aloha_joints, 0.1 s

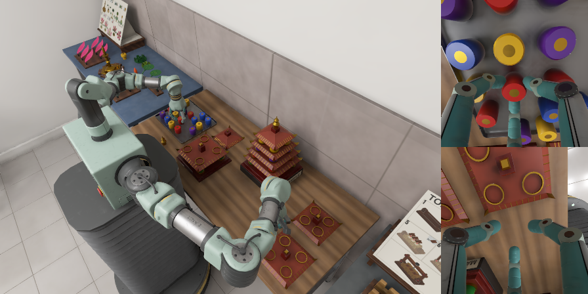R joints 94 84 -105 114 -123 95 47, 364 -463 108, 1 0 -100, -70 71 0, 46, tips 0 -31 146, 27 15 146, -26 15 146. L joints 68 57 -81 97 -133 98 32, 483 356 36, 0 1 -100, 93 38 0, 30, tips 0 22 145, 20 -11 146, -20 -12 146. Torso joints 356. Base. Camera -65 -787 1118, 39 56 -73, 78 -63 -6
[1.189, 0.995, -1.420, 1.686, -2.326, 1.713, 0.555, 0.21, 0.000, 0.022, 0.145, 0.020, -0.011, 0.146, -0.020, -0.012, 0.146, 1.639, 1.463, -1.829, 1.993, -2.144, 1.659, 0.827, 0.32, 0.000, -0.031, 0.146, 0.027, 0.015, 0.146, -0.026, 0.015, 0.146, 0.356, 0.000, 0.000, 0.000]

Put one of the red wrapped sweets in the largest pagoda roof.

[1.189, 0.995, -1.420, 1.685, -2.327, 1.712, 0.555, 0.11, 0.000, 0.006, 0.138, -0.002, 0.001, 0.133, 0.001, 0.001, 0.134, 1.620, 1.530, -1.832, 1.837, -2.115, 1.623, 0.619, 0.32, 0.000, -0.031, 0.146, 0.027, 0.015, 0.146, -0.026, 0.014, 0.147, 0.356, 0.000, 0.000, 0.000]
